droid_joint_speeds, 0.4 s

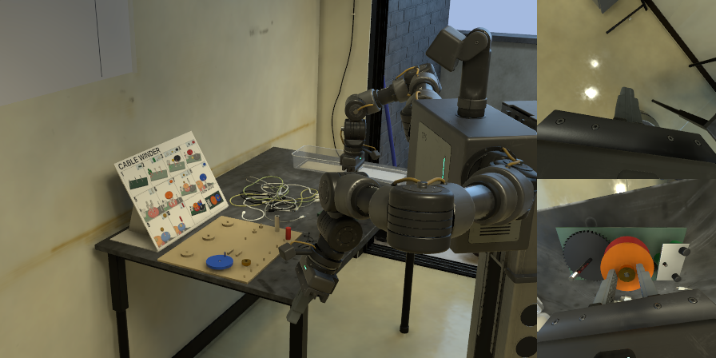R joints 73 114 -99 100 -65 3 108, 141 -708 93, 0 0 -100, 52 85 0, 35. L joints 104 47 -105 129 -77 -20 -9, 507 290 202, 42 0 -91, 0 -100 0, 0. Torso joints 709. Base. Camera 699 1454 925, -11 -93 -34, -99 12 0

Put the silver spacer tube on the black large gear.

[-0.07, 0.04, 0.16, 0.04, -0.09, 0.04, -0.23, 0.68, 0.00, 0.00, 0.00, 0.00, 0.00, 0.00, 0.00, 1.00, 0.000, 0.000, 0.000, 0.000]
